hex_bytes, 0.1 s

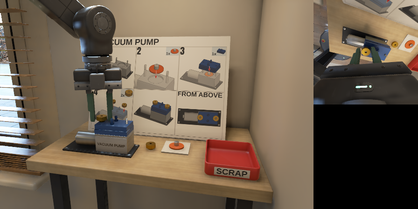R -143 182 570, 0 100 0, 99 0 14, 32. Camera 273, 0 26 97, 100 0 0

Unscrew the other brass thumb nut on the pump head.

8008008008007FFAE5B63
